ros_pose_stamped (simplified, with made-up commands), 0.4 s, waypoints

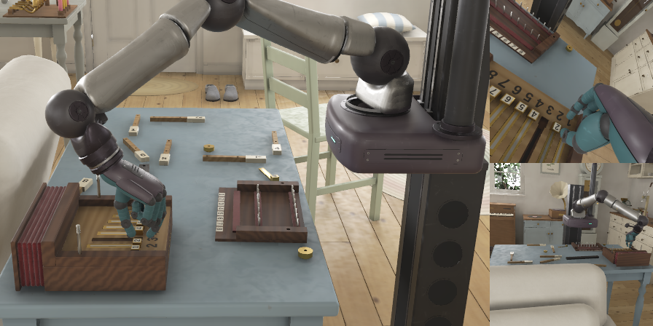R 512 293 868, 5 -1 -100, -100 2 -5, 8, tips 15 30 124, 16 62 125, 6 45 65, -10 42 58, -22 41 53. Base. Camera 397 1419 1431, -5 -93 -36, -100 4 2
pose: {position: {x: 0.5118, y: 0.2925, z: 0.8676}, orientation: {x: -0.700, y: 0.714, z: -0.020, w: 0.013}}
gripper: {position: 0.0083}
thumb: {thumb_x: 0.0153, thumb_y: 0.0300, thumb_z: 0.1239}
index: {index_x: 0.0161, index_y: 0.0620, index_z: 0.1245}
middle: {middle_x: 0.0062, middle_y: 0.0446, middle_z: 0.0647}
ring: {ring_x: -0.0100, ring_y: 0.0419, ring_z: 0.0577}
little: {little_x: -0.0221, little_y: 0.0408, little_z: 0.0528}
base: {forward: 0.0000, left: 0.0000, turn_left: 0.000}

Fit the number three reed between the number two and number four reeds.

pose: {position: {x: 0.4281, y: 0.1566, z: 0.8785}, orientation: {x: -0.549, y: 0.836, z: -0.020, w: 0.012}}
gripper: {position: 0.0100}
thumb: {thumb_x: 0.0155, thumb_y: 0.0293, thumb_z: 0.1239}
index: {index_x: 0.0152, index_y: 0.0643, index_z: 0.1253}
middle: {middle_x: 0.0063, middle_y: 0.0434, middle_z: 0.0727}
ring: {ring_x: -0.0099, ring_y: 0.0410, ring_z: 0.0641}
little: {little_x: -0.0217, little_y: 0.0398, little_z: 0.0585}
